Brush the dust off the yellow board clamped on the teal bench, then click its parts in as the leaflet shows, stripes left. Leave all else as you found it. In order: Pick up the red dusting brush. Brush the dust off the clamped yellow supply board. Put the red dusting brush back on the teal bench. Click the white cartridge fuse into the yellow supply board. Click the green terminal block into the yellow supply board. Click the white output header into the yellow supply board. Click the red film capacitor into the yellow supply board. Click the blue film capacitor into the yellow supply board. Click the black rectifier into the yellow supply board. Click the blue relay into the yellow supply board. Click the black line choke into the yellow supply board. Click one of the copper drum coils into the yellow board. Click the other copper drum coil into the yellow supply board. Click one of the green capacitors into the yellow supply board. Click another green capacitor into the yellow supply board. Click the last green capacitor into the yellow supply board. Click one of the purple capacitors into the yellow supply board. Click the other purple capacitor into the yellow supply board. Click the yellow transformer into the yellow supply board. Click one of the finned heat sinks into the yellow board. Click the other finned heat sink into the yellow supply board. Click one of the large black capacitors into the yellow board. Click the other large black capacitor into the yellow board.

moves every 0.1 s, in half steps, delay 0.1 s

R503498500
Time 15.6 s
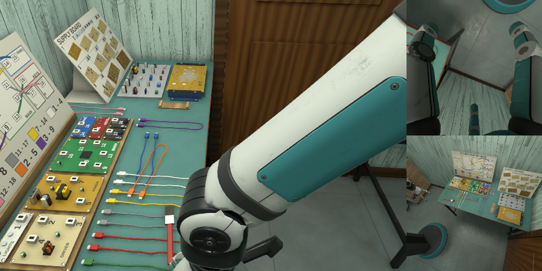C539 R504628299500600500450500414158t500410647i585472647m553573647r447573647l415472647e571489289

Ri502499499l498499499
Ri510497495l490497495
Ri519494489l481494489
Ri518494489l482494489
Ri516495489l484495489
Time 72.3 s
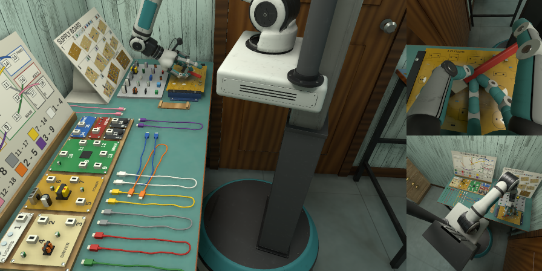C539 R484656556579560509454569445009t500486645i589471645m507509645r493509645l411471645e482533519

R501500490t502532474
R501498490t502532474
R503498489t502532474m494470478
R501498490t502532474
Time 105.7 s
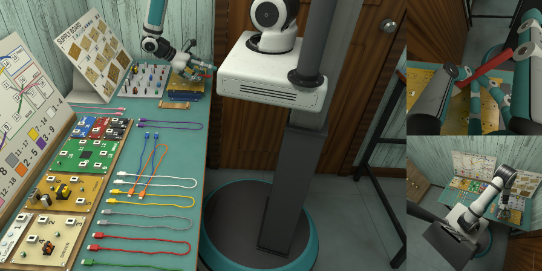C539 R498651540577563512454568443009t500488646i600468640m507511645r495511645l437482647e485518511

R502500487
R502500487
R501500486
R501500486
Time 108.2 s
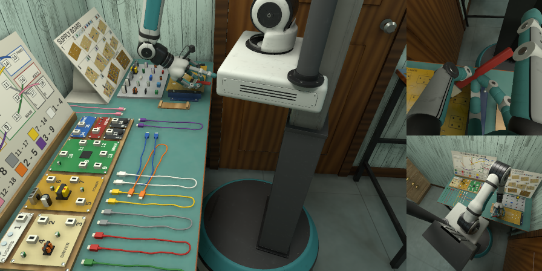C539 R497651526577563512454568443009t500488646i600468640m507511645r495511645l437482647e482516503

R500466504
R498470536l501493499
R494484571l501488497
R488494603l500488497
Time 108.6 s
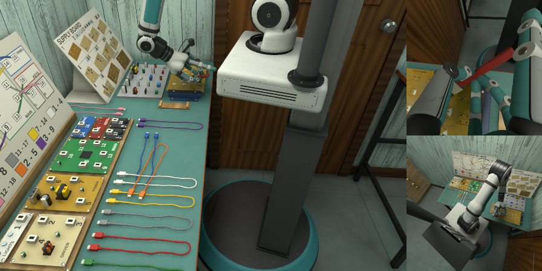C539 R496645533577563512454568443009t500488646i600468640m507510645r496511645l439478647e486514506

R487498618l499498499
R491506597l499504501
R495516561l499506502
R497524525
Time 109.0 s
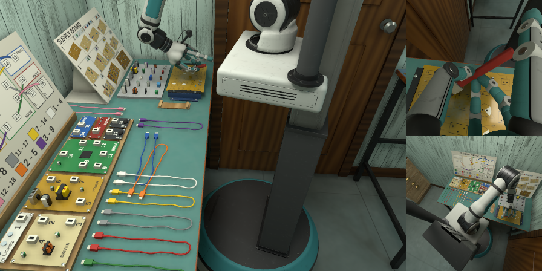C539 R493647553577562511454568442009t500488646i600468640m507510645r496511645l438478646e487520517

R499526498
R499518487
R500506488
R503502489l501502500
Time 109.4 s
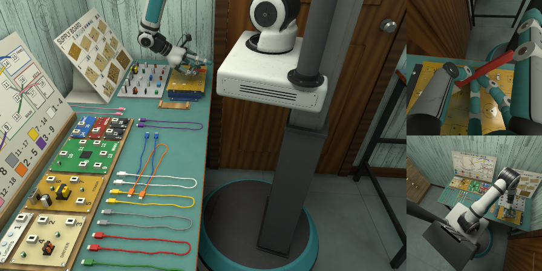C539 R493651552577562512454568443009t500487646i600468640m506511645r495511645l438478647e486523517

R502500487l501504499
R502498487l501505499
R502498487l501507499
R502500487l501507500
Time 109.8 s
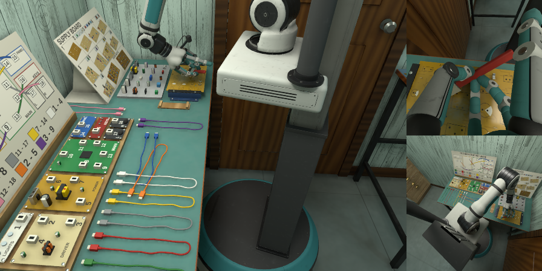C539 R493651550577562512454568443009t500488646i600468640m507511645r495511645l438480646e485522516

R500500488
R501500490
R501500490
R503500489
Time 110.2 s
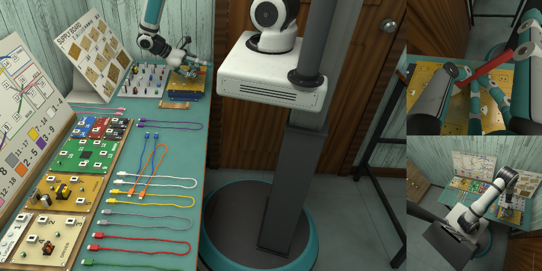C539 R493651547577562512454568443009t500488646i600468640m507511645r495511645l437481646e485522514

R502500487
R502500487
R501500490
R501500490
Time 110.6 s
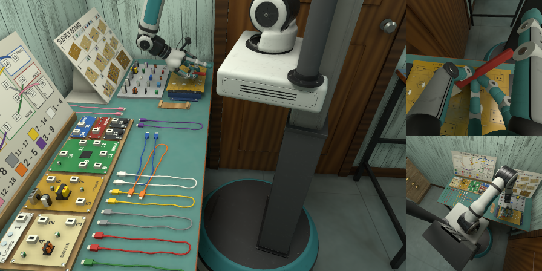C539 R492651545577563512454568443009t500488646i600468640m507511645r495511645l437481646e484521513

R502498487
R502498487
R503500489
R501500490
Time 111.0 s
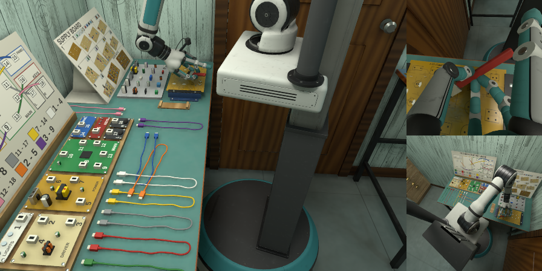C539 R492651543577562512454568443009t500488646i600468640m507511645r495511645l437481646e484521512

R501500490
R503500489
R502500487
R502500487
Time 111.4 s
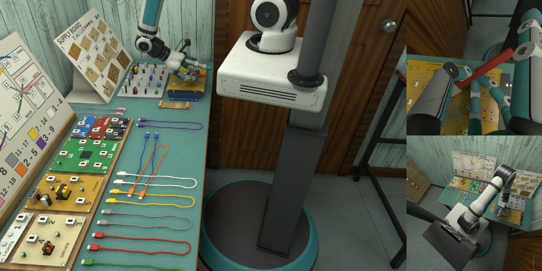C539 R492651540577563512454568443009t500488646i600468640m507511645r495511645l437481646e483520511

R503500489
R501498490
R501498490
R501500490
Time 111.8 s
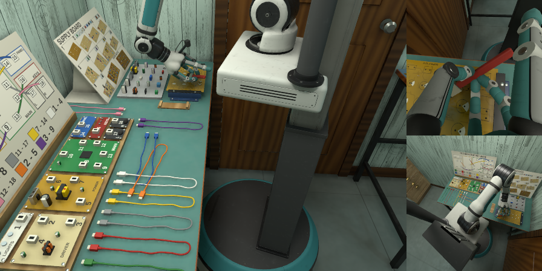C539 R492651538577562512454568443009t500488646i600468640m507511645r495511645l437482646e483520509

R503500489
R502500487
R500500488
R501500490
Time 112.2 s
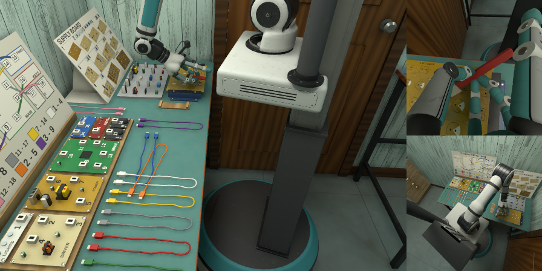C539 R492651536577562512454568443009t500488646i600468640m507511645r495511645l437481646e482520508

R503498489
R503498489
R501500490
R501500490
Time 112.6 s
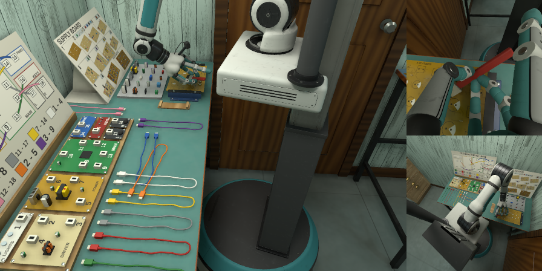C539 R492651533577562512454568443009t500488646i600468640m507511645r495511645l437482646e482519507

R502500487
R502500487
R501500490
R501500490
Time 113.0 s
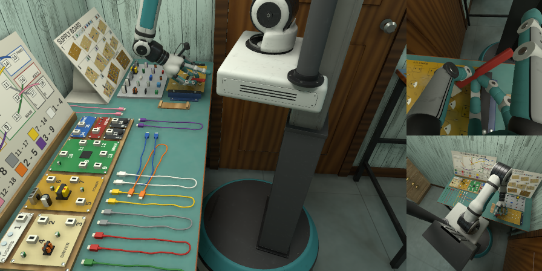C539 R492651531577562512454568443009t500488646i600468640m507511645r495511645l437482646e482519505

R501500490
R503500489
R503498489
R503498489
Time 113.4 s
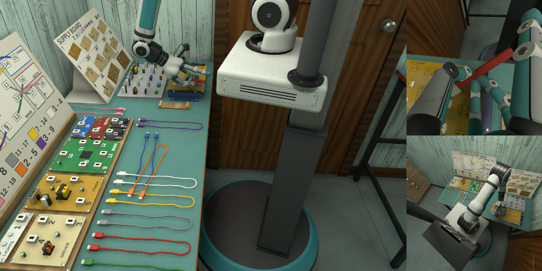C539 R491651529577563512454568443009t500488646i600468640m507511645r495511645l437482646e481518504

R501500490
R501500490
R501500490
hold
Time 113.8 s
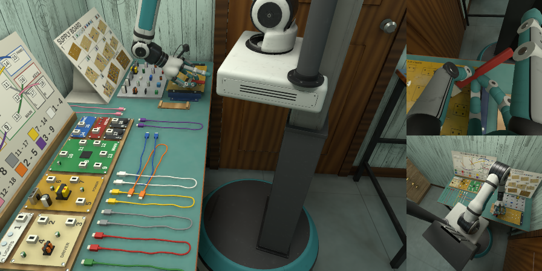C539 R491651526577562512454568443009t500488646i600468640m507511645r495511645l437482646e481518503

hold
hold
R502482499
R501468502
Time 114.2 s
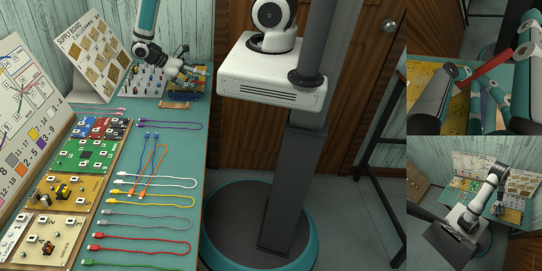C539 R491649526577562512454568443009t500488646i600468640m507510645r495511645l438483646e481517502

R498472527l500495501
R496484559l500490501
R492492591l500489501
R490496611l500498500
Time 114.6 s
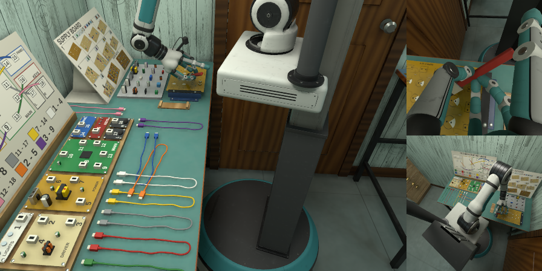C539 R490645537577563512454568443009t500488646i600468640m507510645r496511645l438475647e484516508

R490498616l500504500
R490500607
R493508577
R497518542
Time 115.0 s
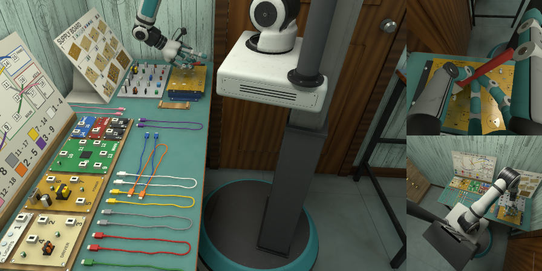C539 R487646559577562511454568443009t500488646i600468640m507510645r496511645l437479647e487523519

R499524514
R500524500
R501516495
hold
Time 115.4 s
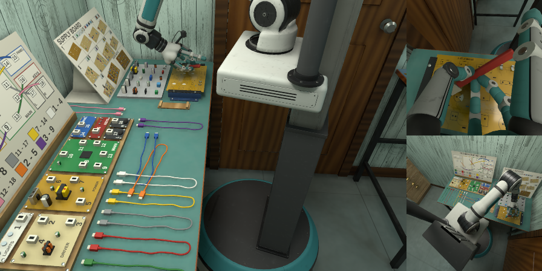C539 R487651561577562512454568443009t500487646i600468640m507511645r495511645l437478647e485527520

hold
hold
R501498497
R500498493
R500500488
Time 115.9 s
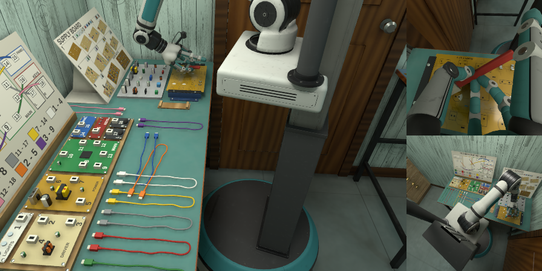C539 R487651560577562512454568443009t500488646i600468640m506511645r495511645l437478647e485527520

R502500487
R503498489l500502500
R501498490l501503499
R501500490l501504499
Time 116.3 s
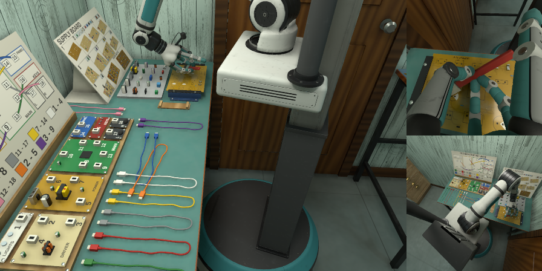C539 R487651558577562512454568443009t500488646i600468640m506511645r495511645l438479647e485526519

R501500490l501505498
R501498490l501506499
R502498487
R502500487l502504501
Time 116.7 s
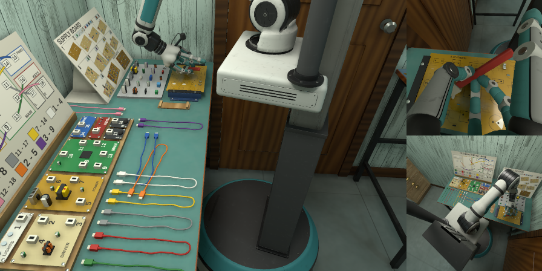C539 R487651556577562512454568443009t500488646i600468640m507511645r495511645l437481645e484526517

R501500490
R501500490
R501500490
R501500490
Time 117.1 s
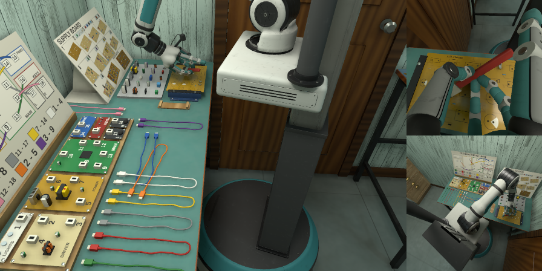C539 R486651553577562512454568443009t500488646i600468640m507511645r495511645l438481646e484525516

R503500489
R503500489
R503498489
R501498490
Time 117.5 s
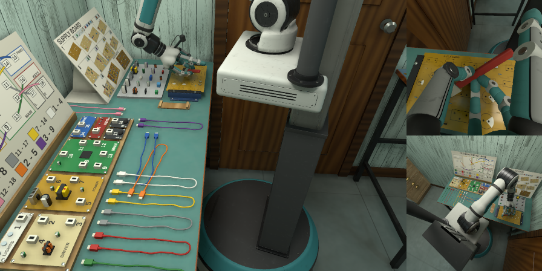C539 R486651551577562512454568443009t500488646i600468640m507511645r495511645l438481646e483525515

R501500490
R501500490
R501500490
R501498490
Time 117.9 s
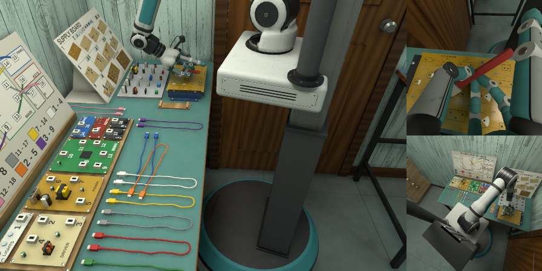C539 R486651549577562512454568443009t500488646i600468640m507511645r495511645l438481646e483524514

R503498489
R503500489
R501500490
R501500490
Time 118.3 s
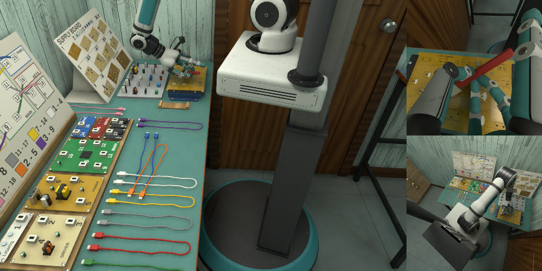C539 R486651547577562512454568443009t500488646i600468640m507511645r495511645l438481646e483524513

R503500489
R503500489
R501498490
R501498490
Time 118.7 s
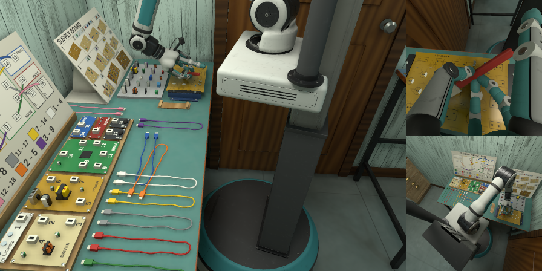C539 R486651545577563512454568443009t500488646i600468640m507511645r495511645l438481646e482523512

R501500490
R501500490
R503500489
R503500489
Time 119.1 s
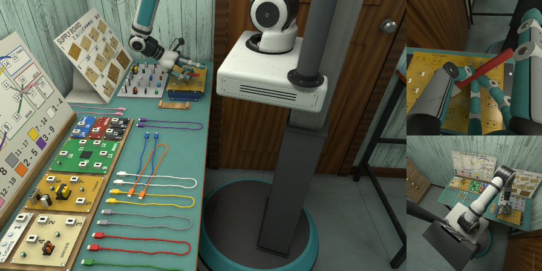C539 R486651543577562512454568443009t500488646i600468640m507511645r495511645l438481646e482523511

R501500490
R501500490
R501498490
R501498490
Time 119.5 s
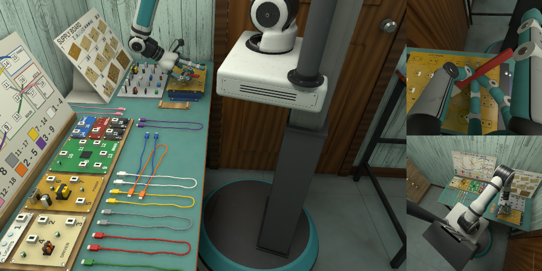C539 R486651540577562512454568443009t500488646i600468640m507511645r495511645l438481646e481523510

R501500490
R501500490
R501500490
R503500489
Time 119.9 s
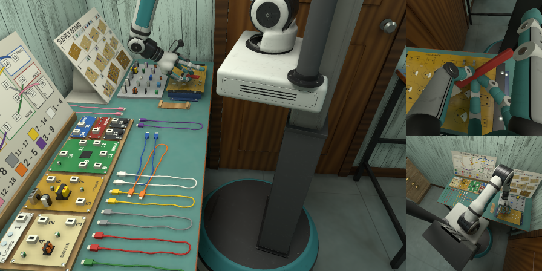C539 R486651538577562512454568443009t500488646i600468640m507511645r495511645l438481646e481522508

R504500491
R502498492
R501498490
R501500490
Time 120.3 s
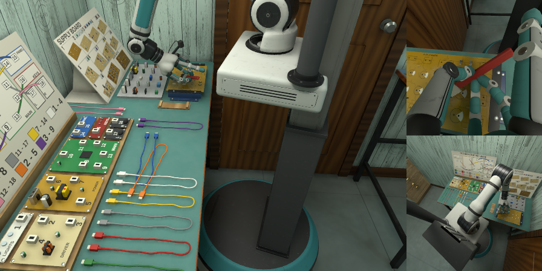C539 R486651536577562512454568443009t500488646i600468640m507511645r495511645l438481646e481522507

R501500490
R501500490
R501500490
R501500490
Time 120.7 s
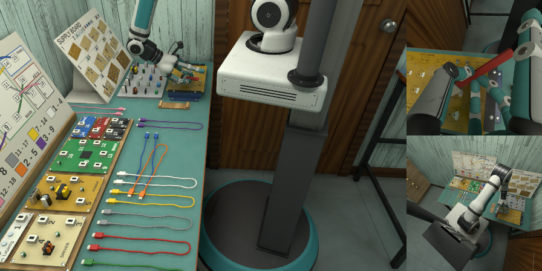C539 R485651534577562512454568443009t500488646i600468640m507511645r495511645l438481646e480522506

R501498490
R503498489
R503500489
R503500489
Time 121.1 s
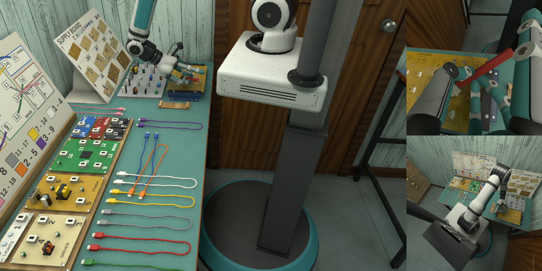C539 R485651532577563512454568443009t500488646i600468640m507511645r495511645l438481646e480521505

R501500490
R501500490
R502500492
R502498492
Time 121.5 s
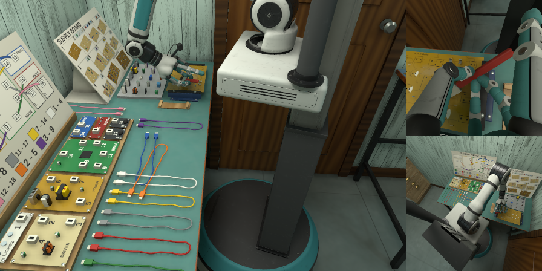C539 R485651530577562512454568443009t500488646i600468640m507511645r495511645l438481646e479521504

R502498492
R503500493
hold
hold
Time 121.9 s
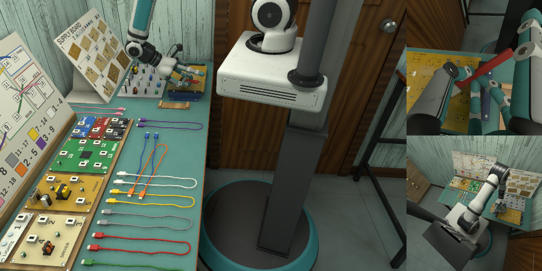C539 R485651528577562512454568443009t500488646i600468640m507511645r495511645l438481646e479521503

hold
R503480498
R508466502
R524470528l500497500
R543484556l499493500
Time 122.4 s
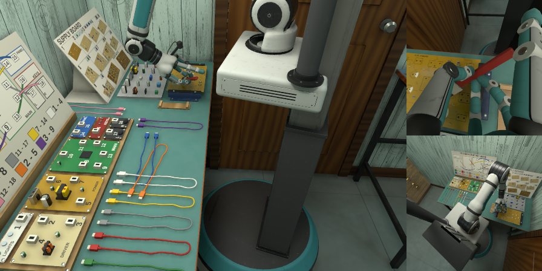C539 R486647529577562512454568443009t500488646i600468640m507510645r496511645l439483646e482517504

R559492581l498492500
R566498591l499498500
R555508572l500502500
R538516543
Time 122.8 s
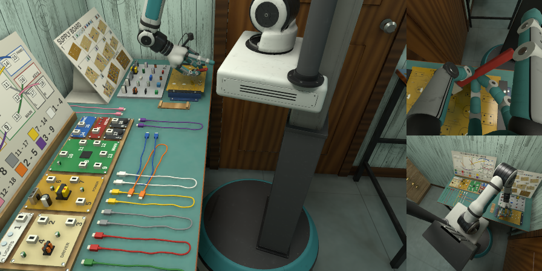C539 R499646546577563511454567443009t500488646i600468640m507510645r495511645l438477647e489516515

R517524516502498499500l500502500
R504526500
R501516495
hold
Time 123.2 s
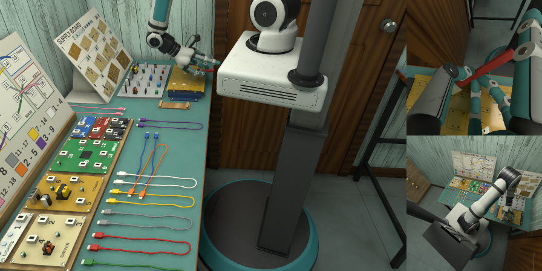C539 R502651549578562512454568443009t500487646i600468640m507511645r495511645l438479646e488519517

Rl500502500
Rl501504500
Rl501505500
R500500496l501506501
R499500491l501506501
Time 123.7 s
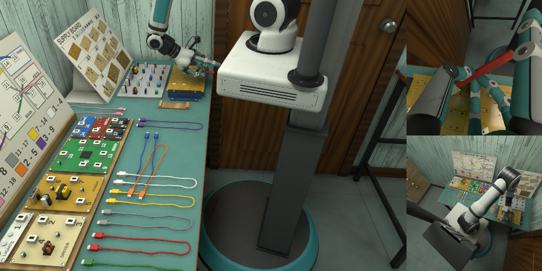C539 R502651549577562512454568443009t500488646i600468640m506511645r495511645l438479647e488519517

R501500490l501507501
R503500489
R503500489
R502500487
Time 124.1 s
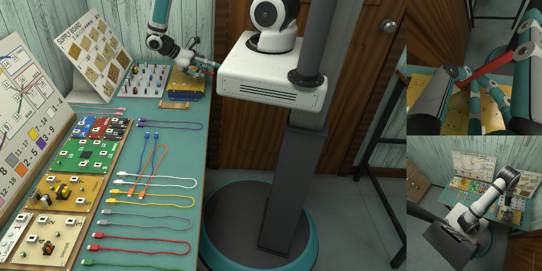C539 R501651547577562513454569444009t500488646i600468640m506511645r495511645l437479647e487519516

R502500487l501501499
R502500487l501503498
R502500487l500505497
R500500488l500507498
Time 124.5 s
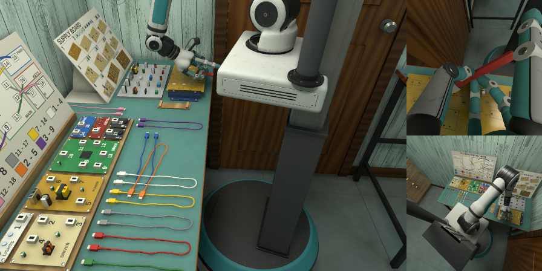C539 R502651544577562512454569443009t500488646i600468640m506511645r495511645l438479646e487518515

R500500488l500507499
R501500490l500505501
R503500489
R503498489
